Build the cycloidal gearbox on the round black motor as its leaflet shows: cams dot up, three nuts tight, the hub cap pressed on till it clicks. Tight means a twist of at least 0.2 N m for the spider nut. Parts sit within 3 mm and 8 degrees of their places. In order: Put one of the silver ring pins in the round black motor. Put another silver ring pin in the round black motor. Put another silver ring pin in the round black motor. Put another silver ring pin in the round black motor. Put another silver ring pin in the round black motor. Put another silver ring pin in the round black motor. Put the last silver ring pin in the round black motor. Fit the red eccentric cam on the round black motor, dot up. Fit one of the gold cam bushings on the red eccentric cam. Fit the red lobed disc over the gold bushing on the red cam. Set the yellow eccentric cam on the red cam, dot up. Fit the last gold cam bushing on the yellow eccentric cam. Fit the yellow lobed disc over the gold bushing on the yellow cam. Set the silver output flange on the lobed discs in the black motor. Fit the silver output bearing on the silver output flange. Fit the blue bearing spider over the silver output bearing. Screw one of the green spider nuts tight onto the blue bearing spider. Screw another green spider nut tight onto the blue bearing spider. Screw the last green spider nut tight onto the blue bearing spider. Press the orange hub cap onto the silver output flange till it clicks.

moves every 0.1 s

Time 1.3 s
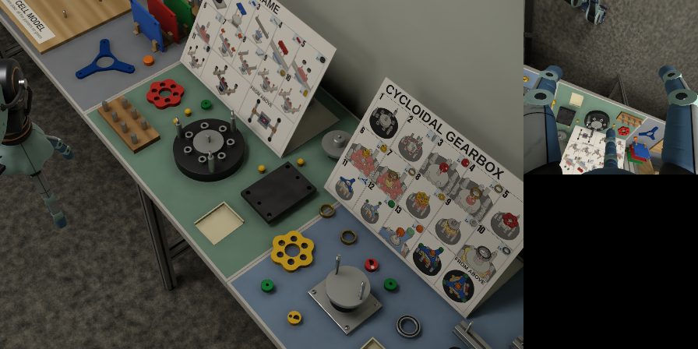C554 R405737416500600501443500582142t500418647i571541647m429541647e409662329

hold
B501501500
B504504500
B509509501
B514513502
B518517502
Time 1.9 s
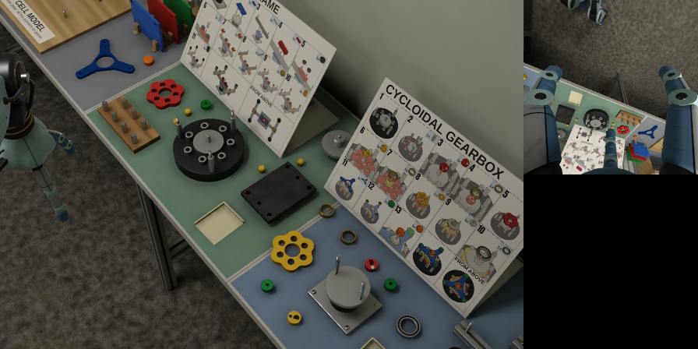C554 R406737420500600501443499582142t500418647i571541647m429541647e410662333

B522521502
B525524503
B529528504
B531530504
B534533504
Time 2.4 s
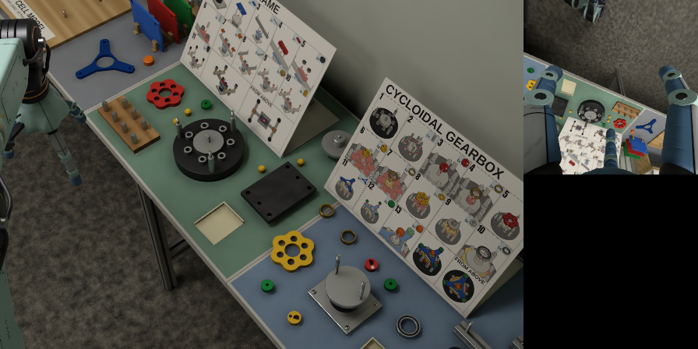C554 R408737439500600501442499581142t500418647i571541647m429541647e414662353

B536535504
B538536504
B539538504
B540538505
B540538505
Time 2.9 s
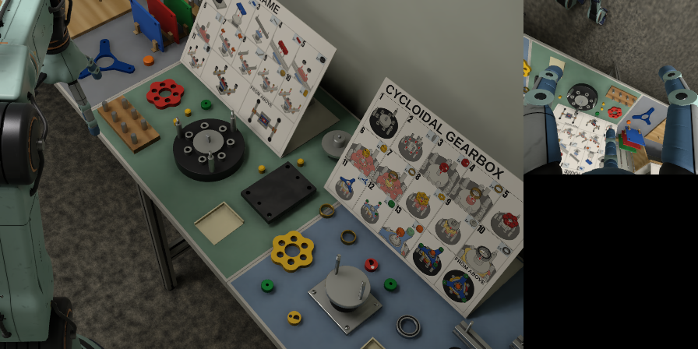C554 R412737468500600501441500580142t500418647i571541647m429541647e418662381

B540538505
B538537504
B537536504
B535534504
B533532504
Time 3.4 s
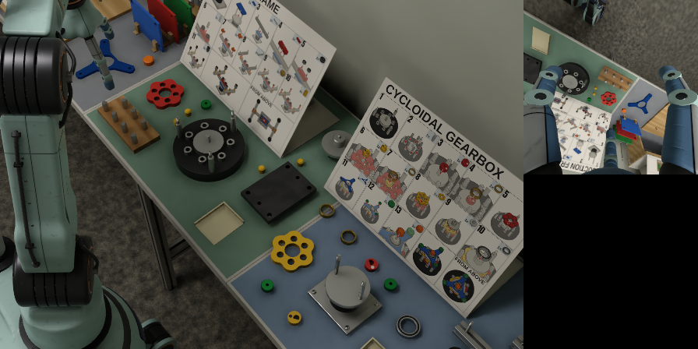C554 R415737496500600501439500579142t500418647i571541647m429541647e423662409

B530529503
B528526503
B524522503
B520519502
B516516502
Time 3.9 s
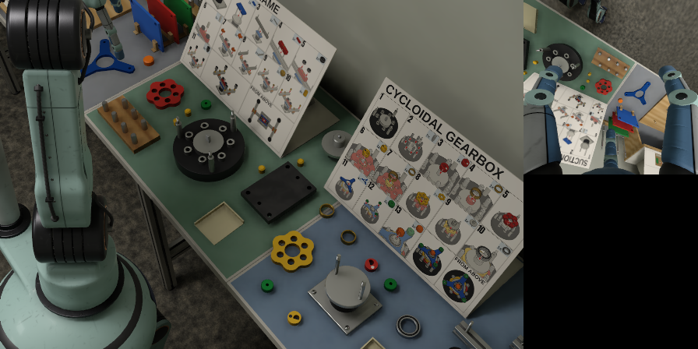C554 R417737515500600500438500579142t500418647i571541647m429541647e426662429

B511511501
B507507501
hold
hold
hold
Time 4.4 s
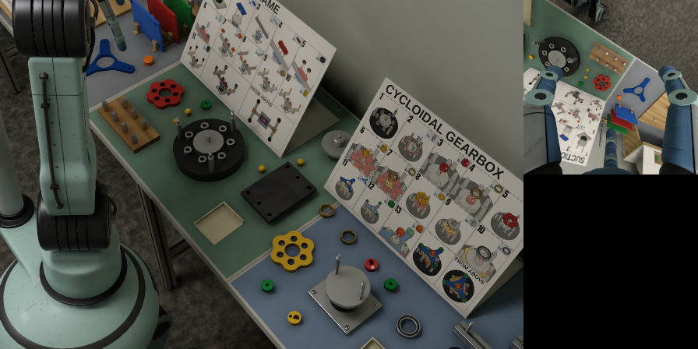C554 R417737520500600500438500579142t500418647i571541647m429541647e426662433

R501508499500501500500t500512500i490494500m510494500
R504518499500502500500
R507531497500504500500t500510499i491495499m509495499
R509543495500507500500t500506499i491495499m509495499
R510551495500511500500t500506500i490495500m510495500
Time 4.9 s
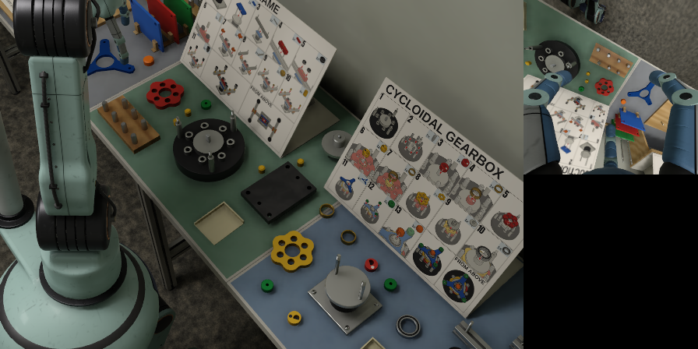C554 R419750518500600500443500582119t500432646i558533647m442533647e427662435

R511554495500513500500t500506500i490494500m510494500
R512557494500514500500t500506500i489494500m511494500
R511555493500513500500t500507500i490494500m510494500
R511554494500512500500t500508500i490494500m510494500
R511552495501511500500t500509500i490494500m510494500
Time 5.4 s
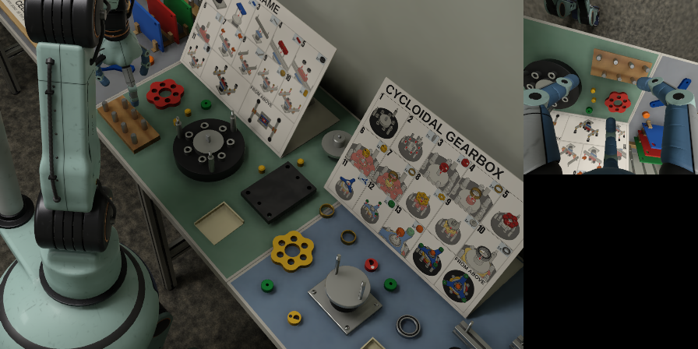C554 R425780516500600499465500594087t500443647i542524647m458524647e428666445

R509545495501509499500t500509500i490494500m510494500
R506535496500507499500t500509500i490494500m510494500
R503526498500504500500t500511500i490494500m510494500
R502517499t500512500i489494500m511494500
R501508499t500512500i489494500m511494500
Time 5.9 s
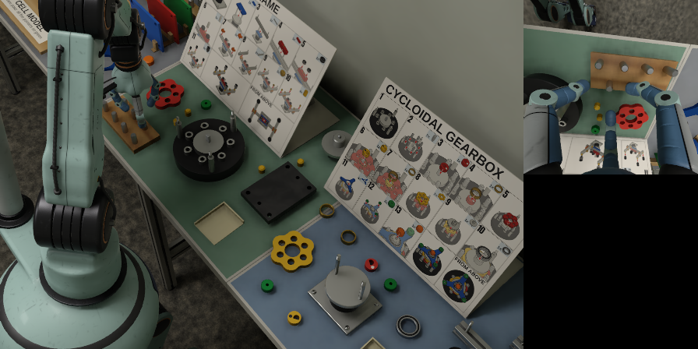C554 R428797514500600500475500597057t500457647i529516647m471516647e430671455

Rt500512500i490494500m510494500
R500500500t500512500i495497500m505497500
Rt500512500i497498500m503498500
Rt500503499i495497498m505497498
Rt500510496i484491492m516491492
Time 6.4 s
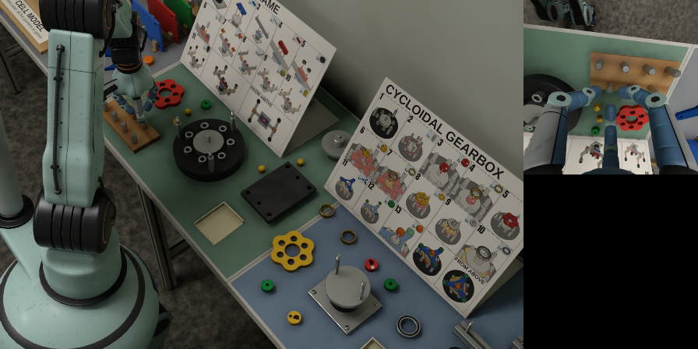C554 R429799514500600500475500597027t500476646i517510646m483510646e430671455

R501503500t500504499i495497498m505497498
R501508500t500512496i489494494m511494494
R501513501t500498502i505503503m495503503
R501517501t500497502i509505504m491505504
R501517501t500495503
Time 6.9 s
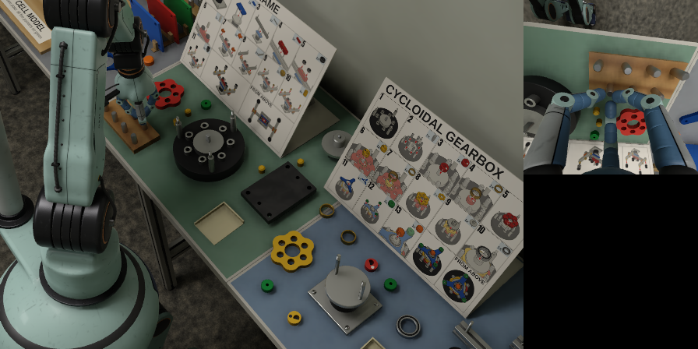C554 R429804514500600500475500597014t500481645i512507644m488507644e431673459

R500515500
R500510499
hold
hold
hold
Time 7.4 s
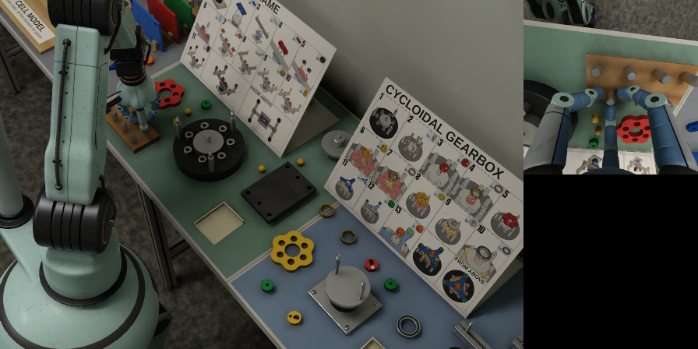C554 R429808514500600500475500597024t500480647i517510646m483510646e431675462

hold
R500500501
hold
R500500501
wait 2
Rt500505500i496498500m504498500
hold
Rt500505500i496498500m504498500
Rt500505500i496498500m504498500
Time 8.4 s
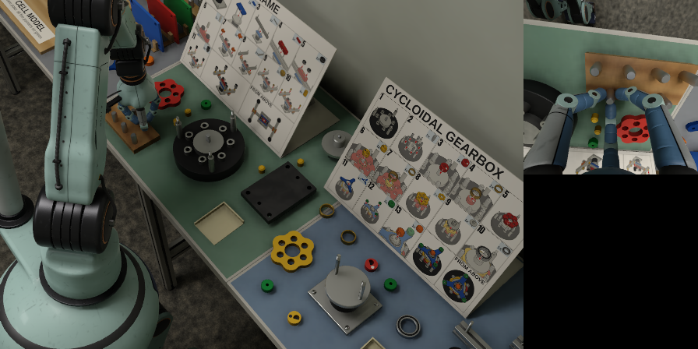C554 R429808514500600500475500597016t500484647i513508646m487508646e431675462

Rt500505500i496498500m504498500
Rt500501500i496498500m504497500
Rt500502499i498498499m502498499
Rt500507496i493496495m507495495
Rt500512494i488493492m512493492
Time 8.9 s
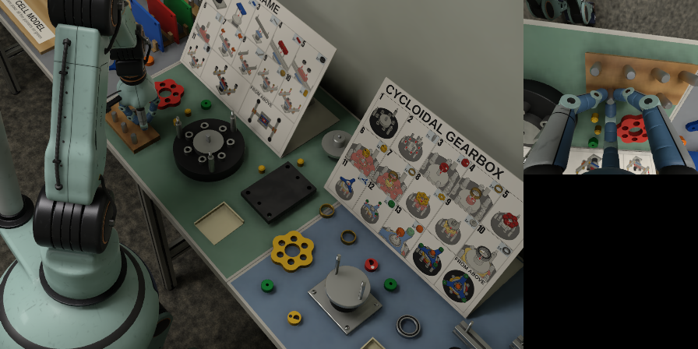C554 R429808514500600500475500597011t500486647i511506647m488507647e431675462

Rt500512494i487493492m513493492
R500498500i488493493
R500491500
R501483500
R507471499500498500500m512492493
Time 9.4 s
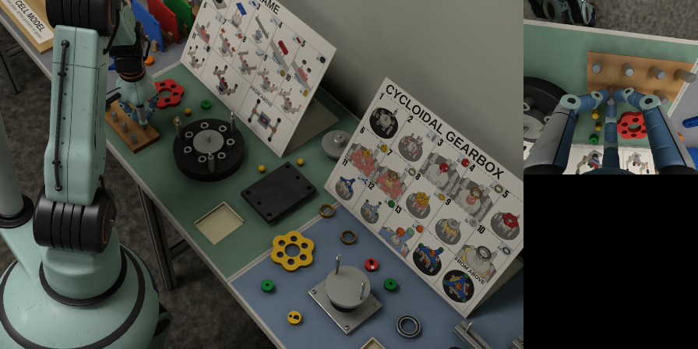C554 R429804514500600500475500597009t500488646i510506646m489507646e431674459

R516461498500496500500
R530460496500492500500
R542465495500488500500
R550472495500486500500
R553478494499485500500
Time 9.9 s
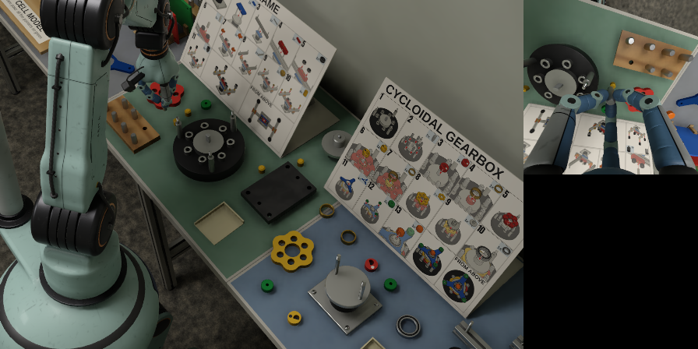C554 R447785512499600501459499591009t500488646i510506646m489507646e435667445

R554485494499485499500
R553491494500486499500
R546495495500489499500
R538497496500492499500
R527500497
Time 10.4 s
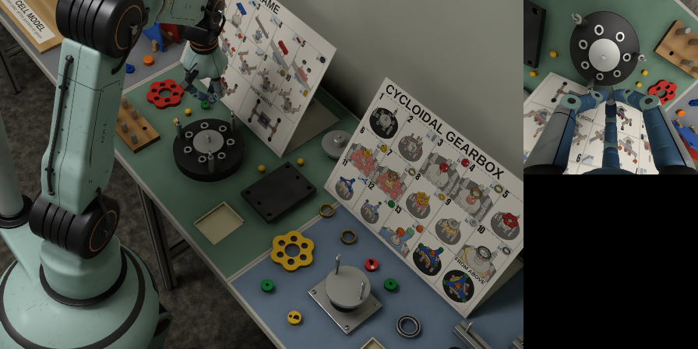C554 R473780509500600501439499580009t500488646i510506646m489507646e441668443

R518502498499498500500
R508502499
R502501500500500499500
R500500500
hold
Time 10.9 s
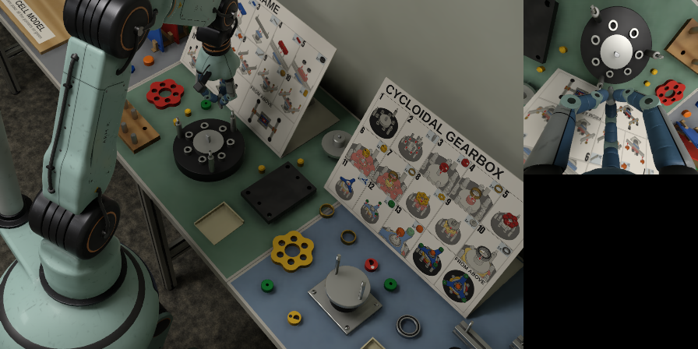C554 R478781508500600500438500578009t500488646i510506646m489507646e443669444

R500501500
R500508499
R500516497
R500524497
R500529499
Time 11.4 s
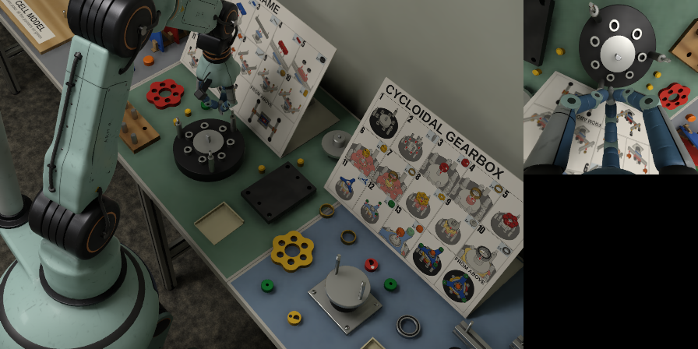C554 R478787507500600500438500579009t500488646i510506646m489507646e445670447

R500526500
R500518500
R500509499
hold
hold
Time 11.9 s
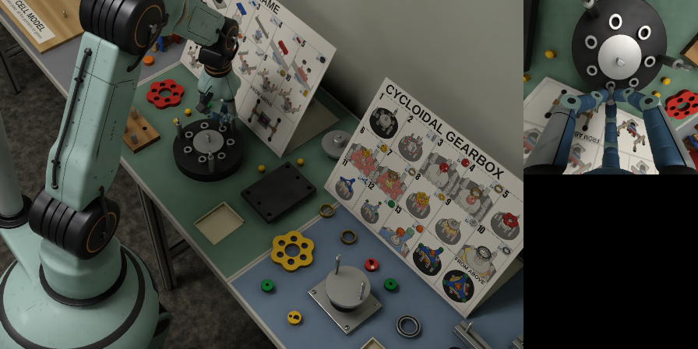C554 R478795507500600500438500579009t500488646i510506646m489507646e447673451

hold
R500503500m512491492
R500507500
R500508500
R500507500
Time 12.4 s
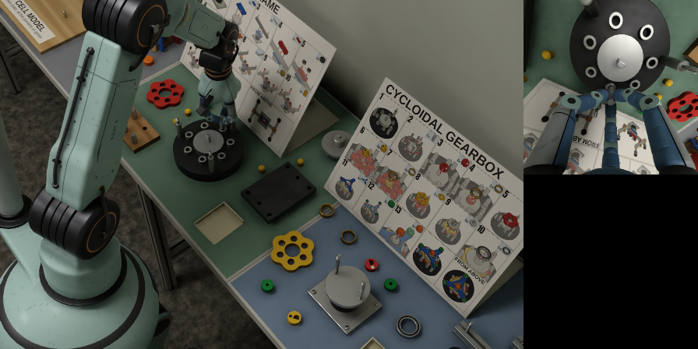C554 R478798507500600500438500579009t500488646i510506646m489506646e448674452

R500508500
R500509500
R500506500
R500502500
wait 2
Rt500506497i494496497m506496496
Rt500501500i499500500m501500500
